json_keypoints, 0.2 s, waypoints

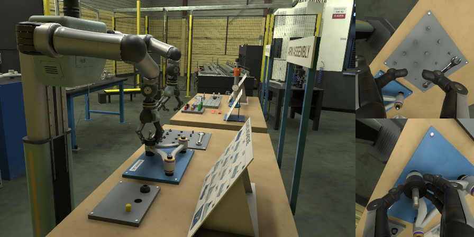R 377 90 81, 3 -1 -100, 73 68 2, 46, tips 0 -32 145, 23 27 146, 0 32 147, -23 28 146. L 372 414 149, -1 0 -100, 72 70 -1, 27, tips 0 23 129, 23 -101 131, 0 -21 130, -23 -102 129. Base. Camera 857 -1073 499, -28 93 -24, 96 29 3
{"right": {"points": [373.3, 91.0, 201.3, 352.5, 67.9, 80.8, 400.5, 112.5, 81.8], "thumb": [0.0, -31.7, 145.1], "index": [23.0, 26.6, 146.2], "middle": [0.0, 31.6, 147.0], "ring": [-23.0, 27.6, 146.4]}, "left": {"points": [373.0, 413.2, 268.6, 388.4, 429.9, 148.5, 354.7, 397.2, 148.8], "thumb": [0.0, 23.3, 128.6], "index": [23.0, -100.6, 131.0], "middle": [0.0, -21.3, 130.5], "ring": [-23.0, -102.2, 129.3]}, "base": [0.0, 0.0, 0.000]}

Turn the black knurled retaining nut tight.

{"right": {"points": [372.9, 90.4, 201.0, 352.6, 67.8, 80.5, 399.7, 111.5, 81.6], "thumb": [0.0, -32.7, 145.1], "index": [23.0, 25.4, 146.1], "middle": [0.0, 31.6, 148.0], "ring": [-23.0, 26.4, 146.3]}, "left": {"points": [373.3, 412.2, 269.0, 389.0, 429.4, 149.0, 355.1, 397.3, 149.0], "thumb": [0.0, 22.7, 128.6], "index": [23.0, -103.6, 128.9], "middle": [0.0, -21.4, 130.3], "ring": [-23.0, -101.5, 129.9]}, "base": [0.6, -0.7, 0.000]}
